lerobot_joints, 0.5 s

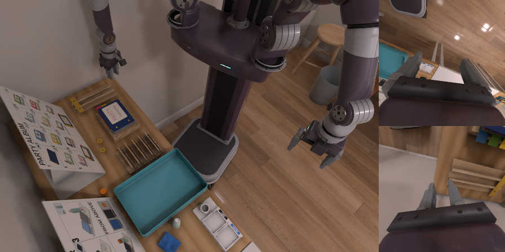R joints 50 40 48 88 -33 0 67, 272 -438 884, 4 -5 -100, 99 11 3, 32. L joints 48 14 29 102 0 36 -48, 301 454 1110, 0 0 -100, 0 100 0, 94. Torso joints 860. Base. Camera 806 318 1765, -48 -27 -83, -56 82 6
{"right_j1.pos": 49.6, "right_j2.pos": 40.4, "right_j3.pos": 47.7, "right_j4.pos": 88.2, "right_j5.pos": -33.4, "right_j6.pos": 0.4, "right_j7.pos": 67.4, "right_grip.pos": 34, "left_j1.pos": 47.6, "left_j2.pos": 13.5, "left_j3.pos": 28.7, "left_j4.pos": 101.5, "left_j5.pos": 0.0, "left_j6.pos": 36.3, "left_j7.pos": -47.7, "left_grip.pos": 100, "t1.pos": 859.9, "forward.pos": 0.0, "left.pos": 0.0, "turn_left.pos": 0.0}

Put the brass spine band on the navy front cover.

{"right_j1.pos": 41.4, "right_j2.pos": 66.9, "right_j3.pos": 7.0, "right_j4.pos": 93.8, "right_j5.pos": -4.8, "right_j6.pos": 10.7, "right_j7.pos": 56.6, "right_grip.pos": 34, "left_j1.pos": 47.7, "left_j2.pos": 13.5, "left_j3.pos": 28.7, "left_j4.pos": 101.6, "left_j5.pos": 0.0, "left_j6.pos": 36.2, "left_j7.pos": -47.7, "left_grip.pos": 100, "t1.pos": 859.9, "forward.pos": 0.0, "left.pos": 0.0, "turn_left.pos": 0.0}
